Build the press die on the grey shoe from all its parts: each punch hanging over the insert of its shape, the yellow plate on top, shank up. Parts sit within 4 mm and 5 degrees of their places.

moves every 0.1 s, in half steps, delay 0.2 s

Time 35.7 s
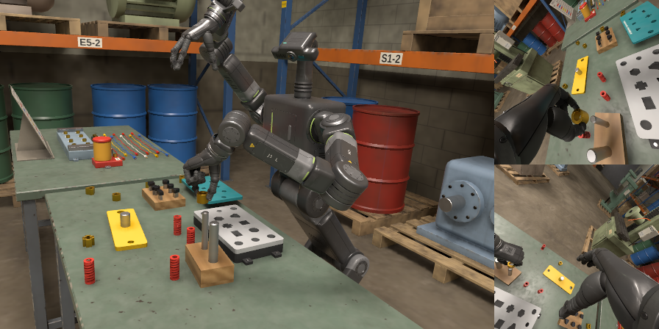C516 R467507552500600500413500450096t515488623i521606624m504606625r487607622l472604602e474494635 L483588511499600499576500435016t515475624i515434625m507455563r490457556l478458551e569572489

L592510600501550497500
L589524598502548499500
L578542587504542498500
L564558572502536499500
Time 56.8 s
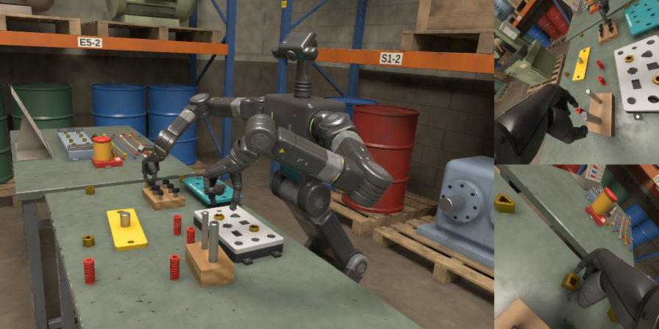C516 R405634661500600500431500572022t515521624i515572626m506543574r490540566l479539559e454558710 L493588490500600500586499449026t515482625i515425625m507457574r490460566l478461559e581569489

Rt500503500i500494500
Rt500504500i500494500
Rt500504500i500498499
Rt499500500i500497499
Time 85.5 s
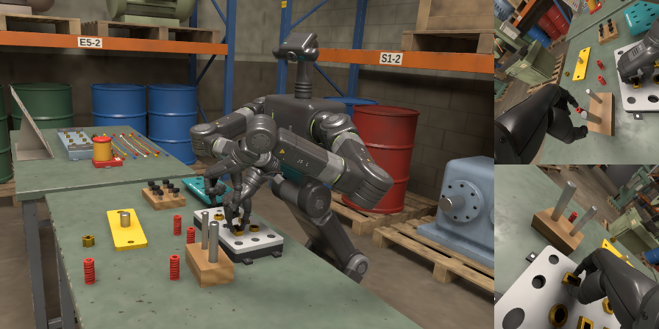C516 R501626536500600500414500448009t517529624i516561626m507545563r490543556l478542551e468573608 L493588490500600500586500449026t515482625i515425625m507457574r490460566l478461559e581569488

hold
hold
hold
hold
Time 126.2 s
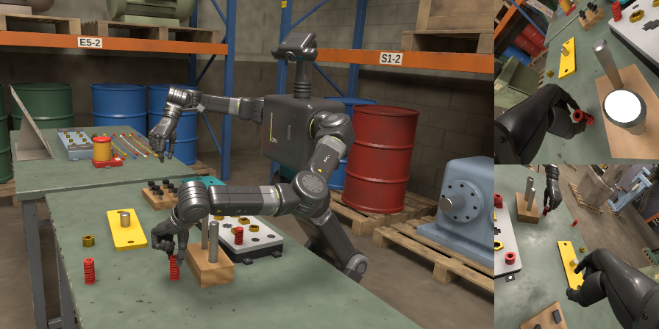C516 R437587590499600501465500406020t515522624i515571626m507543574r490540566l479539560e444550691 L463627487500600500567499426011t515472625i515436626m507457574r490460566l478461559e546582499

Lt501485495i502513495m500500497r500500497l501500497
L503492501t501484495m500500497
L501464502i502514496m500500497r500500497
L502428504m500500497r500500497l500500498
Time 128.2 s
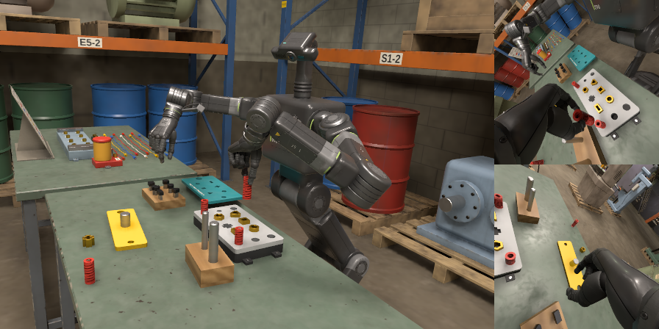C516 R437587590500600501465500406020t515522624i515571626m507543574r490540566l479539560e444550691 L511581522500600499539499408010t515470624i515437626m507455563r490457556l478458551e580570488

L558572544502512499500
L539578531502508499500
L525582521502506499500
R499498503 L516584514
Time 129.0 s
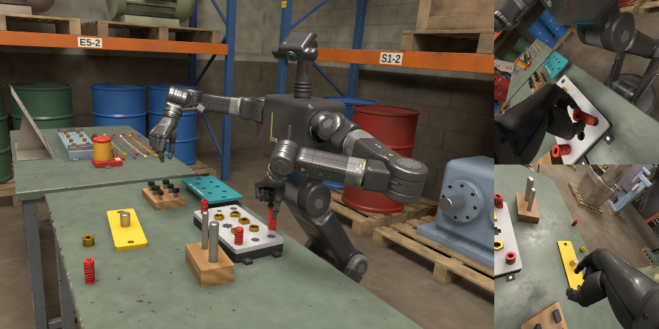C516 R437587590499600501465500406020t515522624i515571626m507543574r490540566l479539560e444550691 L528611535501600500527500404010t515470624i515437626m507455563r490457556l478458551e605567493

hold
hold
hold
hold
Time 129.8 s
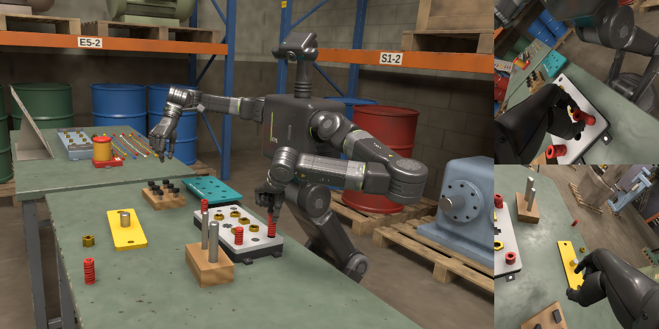C516 R437587590499600501465500406020t515522624i515571626m507543574r490540566l479539560e444550691 L528614535500600500527500404010t515470624i515437626m507455563r490457556l478458551e606568493

hold
hold
L501498502
L501500502
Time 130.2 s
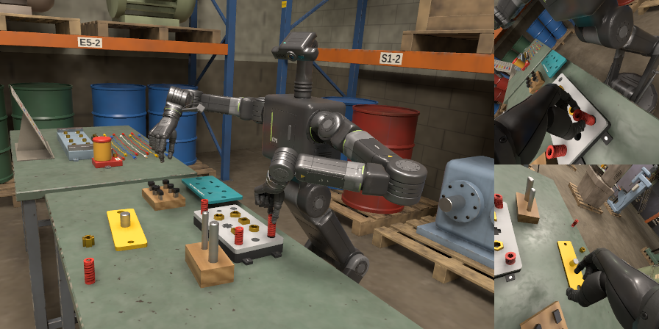C516 R437587590499600501465500406020t515522624i515571626m507543574r490540566l479539560e444550691 L528614535500600500526500403010t515471624i516437626m507455563r490457556l478458551e605569493

L502504504
L500508504
L499510503
L500510500
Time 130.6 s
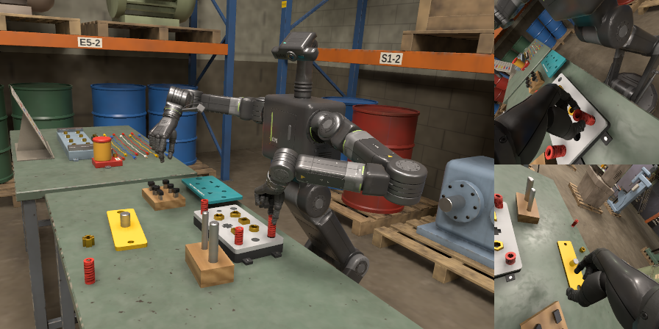C516 R437587590499600501465500406020t515522624i515571626m507543574r490540566l479539560e444550691 L528616535500600500526500403010t515471624i516437625m507455563r490457556l478458551e605569493

L500510500
L501508502
L501508502
L501508502
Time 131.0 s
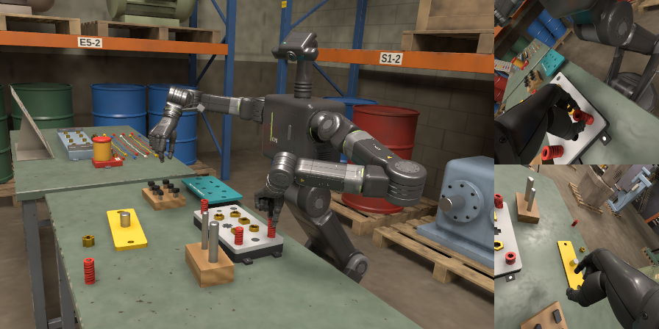C516 R437587590499600501465500406020t515522624i515571626m507543574r490540566l479539560e444550691 L528618535500600500526500404010t515471624i516437625m507455563r490457556l478458551e605569493

hold
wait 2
Lt501492499i501508498
L500496500t500499500i500501500
Lt500501500i500499500
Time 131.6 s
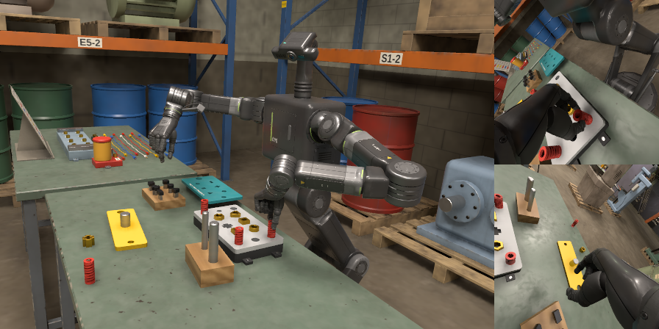C516 R437587590499600501465500406020t515522624i515571626m507543574r490540566l479539560e444550691 L528619535500600500526500403010t515471624i516437625m507455563r490457556l478458551e605570493

L499492503i500498500
L499472503t500502500i500498500
L501448502t500502500i500498500
L501428502t500505500i500494500m500501504r500501502l501501502
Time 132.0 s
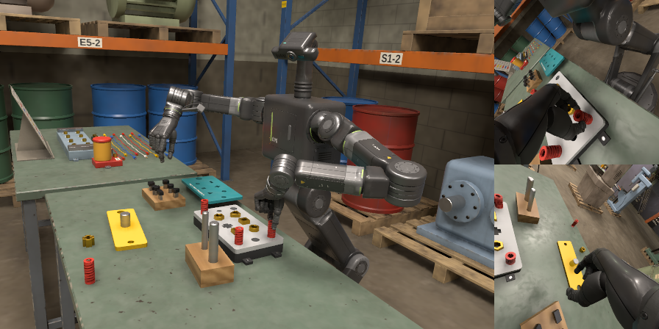C516 R437587590499600501465500406020t515522624i515571626m507543574r490540566l479539560e444550691 L528619535500600500526500403013t515473624i516435626m507455563r490457556l478458551e605570493

L501418502i499495500m500501506r500502506l500501503
L500416500m499500506r500501504l501503504
L500420500t500501500m499500506r500502506l500501505
L499432503m499500505r500501505
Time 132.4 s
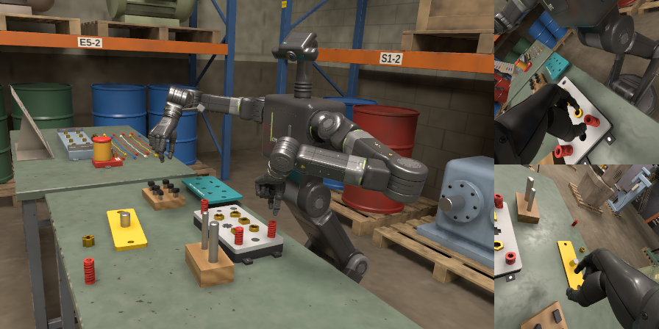C516 R437587590499600501465500406020t515522624i515571626m507543574r490540566l479539560e444550691 L528605535500600500526500403019t515477624i516430626m507456566r490458558l478459553e605567492

L499448503m500501504l500500503
L501470502m500500502
Lm500500502r500500501l501500502
hold
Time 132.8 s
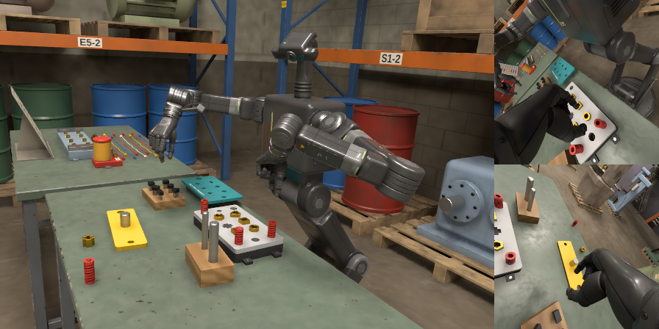C516 R437587590499600501465500406020t515522624i515571626m507543574r490540566l479539560e444550691 L528591535500600500526500403020t515478624i515429626m506457573r490459565l478461558e601566491

hold
B500501503
B499503511
B497507523
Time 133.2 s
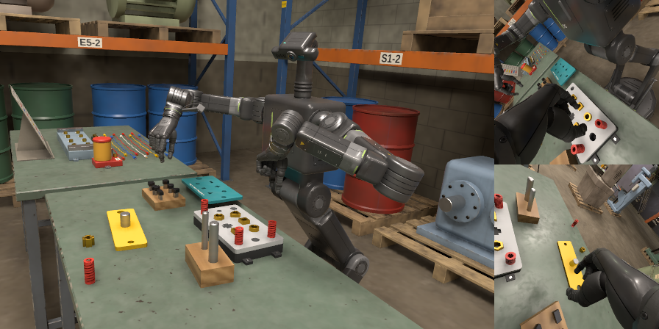C516 R437587590499600501466500406020t515522624i515571626m507543574r490540566l479539560e444550690 L529590535500600500527500404020t515478624i515429626m506457574r490459566l479461560e601566491

B495511536
B493515547
B491517556
B490520564
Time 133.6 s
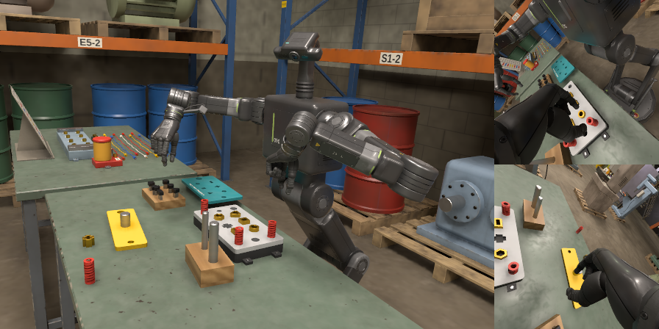C516 R442587579500600500473500404020t515522624i515571626m507543574r490540566l479539560e442550682 L538590531501600500534500406020t515478624i515429626m506457574r490459566l479461560e611566493

B489522571
B489522574
B488523577
B489523576
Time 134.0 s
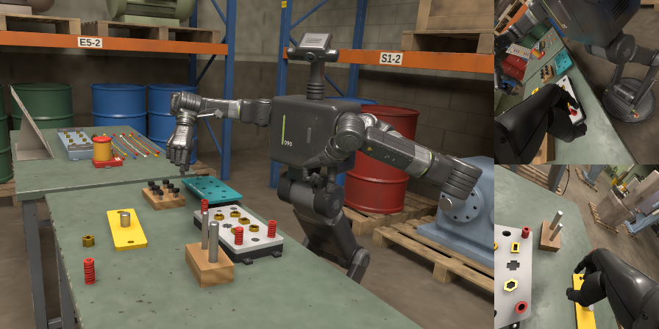C516 R461587552499600501493501400020t515522624i515571626m507543574r490540566l479539560e441550655 L565590525500600500552500415020t515478624i515429626m506457574r490459566l479461560e642566501

B489522574
B489521570
B490520564
B492517556
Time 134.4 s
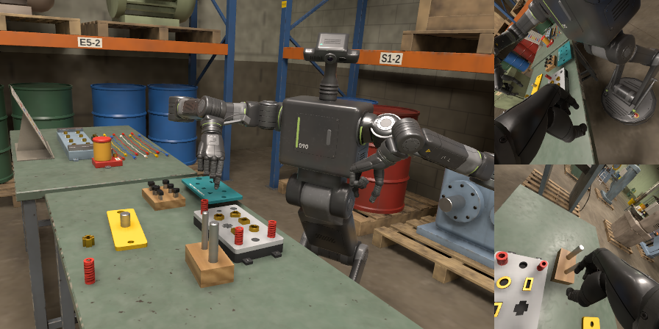C516 R489587527499600501516501401020t515522624i515571626m507543574r490540566l479539560e445550623 L595590524500600500570500429020t515478624i515429626m506457574r490459566l479461560e676566518

B493514547
B495511536
B497507523
B499504511
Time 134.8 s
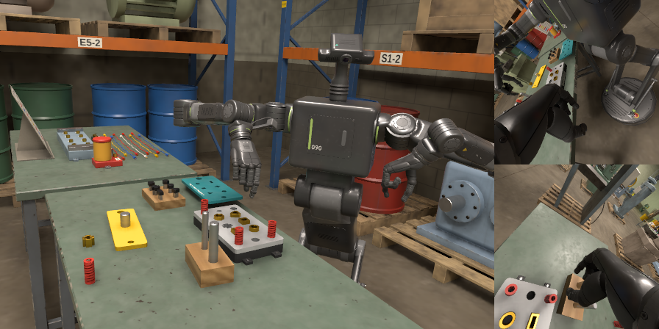C516 R513587513499600500532501405020t515522624i515571626m507543574r490540566l479539560e454550596 L618590528500600500581500442020t515478624i515429626m506457574r490459566l479461560e702566540

hold
hold
hold
hold
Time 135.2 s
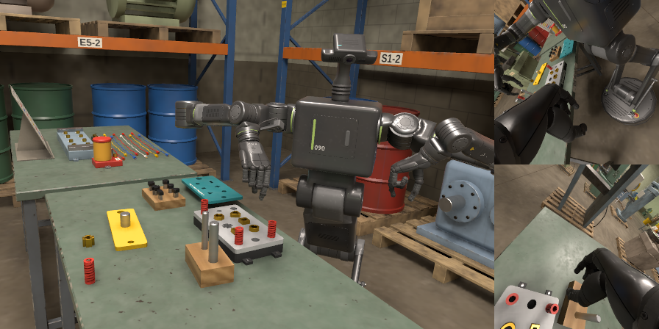C516 R515587512499600500534500406020t515522624i515571626m507543574r490540566l479539560e456550593 L621590529500600500582500443020t515478624i515429626m506457574r490459566l479461560e704566542

R467504506500512500500t500499500i500501500
R432512509500524500500t500494500i500506500
R401520514500532500500t500493500i500507500
R386522516500538500500
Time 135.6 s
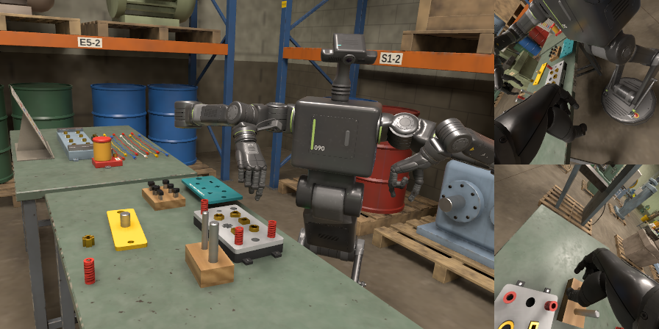C516 R511588512499600500529501404020t515522624i515572626m507543574r490540566l479539560e455550595 L621590529500600500582500443020t515478624i515429626m506457574r490459566l479461560e704566542

R375524517500542500500
R377522516500542500500
R379522515500542500500t500499500
R379524515500542500500
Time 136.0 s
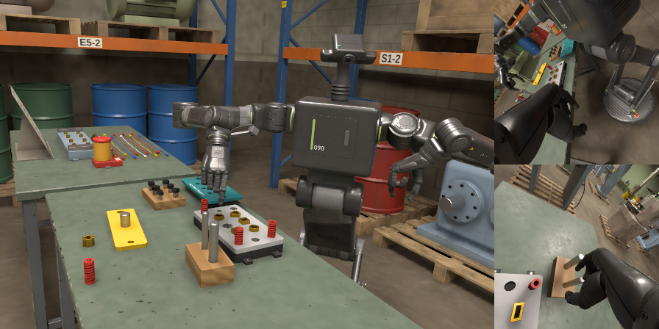C516 R483594516500600500498500400030t515516624i515578626m507543574r490540566l479539560e451553611 L620590529500600500582500443020t515478624i515429626m506457574r490459566l479461560e704566542

R379524515501542502500e496500539
R380522514501540502500
R380522512499540503500
R379524515498542501500
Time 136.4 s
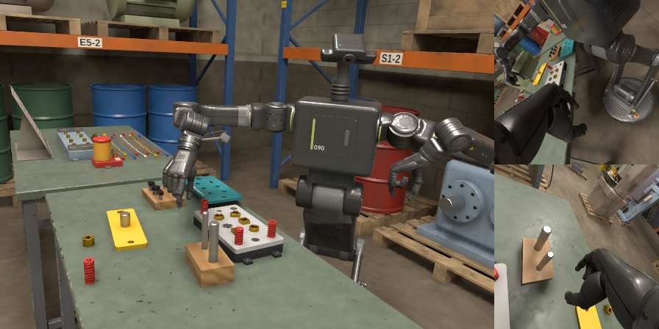C516 R461598519500600501471501404030t515515624i515578626m507543574r490540566l479539560e450554618 L620590529500600500582500443020t515478624i515429626m506457574r490459566l479461560e704566542

R379522515500542500500
R379522515501542502500
R378522513501542502500
R379524515499542503500
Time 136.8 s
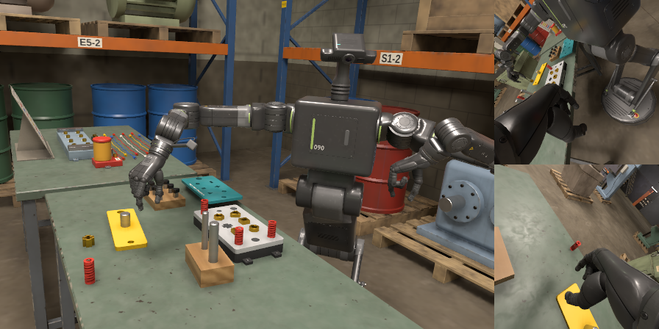C516 R435603522501600501444501417031t515515624i515578626m507543574r490540566l479539560e450555621 L620590529500600500582500443020t515478624i515429626m506457574r490459566l479461560e704566542

R380524514499542503500
R382526513499542503500e503502460
R395538511500538500500
R412552509498532501500
